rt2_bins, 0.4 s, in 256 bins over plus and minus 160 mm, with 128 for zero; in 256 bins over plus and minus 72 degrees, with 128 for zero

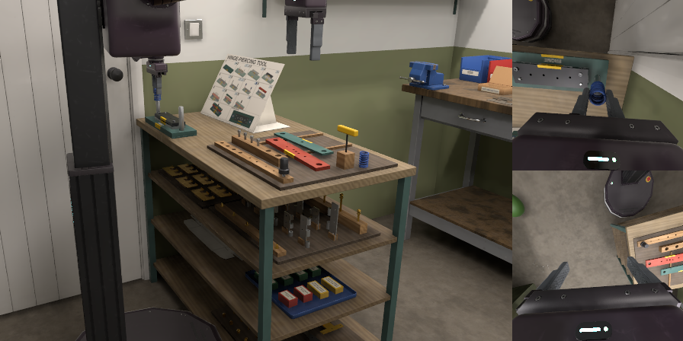R 339 -370 1237, 0 0 -100, 0 100 0, 110. L 211 781 954, 0 0 -100, -18 98 0, 30. Base. Camera -157 -1420 1361, 33 89 -33, 94 -34 1

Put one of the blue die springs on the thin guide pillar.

0 128 128 128 128 128 128 0 128 129 85 128 128 128 255 128 128 128
